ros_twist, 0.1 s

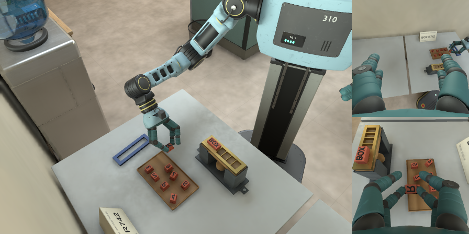R 480 -309 135, 30 63 -72, 90 -43 1, 30, tips 19 -23 131, 19 24 131, -19 19 132, -19 -17 132. L 449 157 472, 66 -44 -61, -54 -84 1, 112, tips 19 66 131, 19 -66 131, -19 -66 131, -19 66 131. Base. Camera 926 -16 882, -57 -33 -75, -44 89 -6

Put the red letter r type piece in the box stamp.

right_twist: {linear: {x: -0.086, y: 0.233, z: 0.089}, angular: {x: 0.00, y: 0.00, z: 0.00}}
right_gripper: {position: 0.031}
right_thumb: {thumb_x: 0.000, thumb_y: 0.000, thumb_z: 0.000}
right_index: {index_x: 0.000, index_y: 0.000, index_z: 0.000}
right_middle: {middle_x: 0.000, middle_y: 0.000, middle_z: 0.000}
right_ring: {ring_x: 0.000, ring_y: 0.000, ring_z: 0.000}
left_twist: {linear: {x: 0.000, y: 0.000, z: 0.000}, angular: {x: 0.00, y: 0.00, z: 0.00}}
left_gripper: {position: 0.112}
left_thumb: {thumb_x: 0.000, thumb_y: 0.000, thumb_z: 0.000}
left_index: {index_x: 0.000, index_y: 0.000, index_z: 0.000}
left_middle: {middle_x: 0.000, middle_y: 0.000, middle_z: 0.000}
left_ring: {ring_x: 0.000, ring_y: 0.000, ring_z: 0.000}
cmd_vel: {linear: {x: 0.000, y: 0.000}, angular: {z: 0.00}}
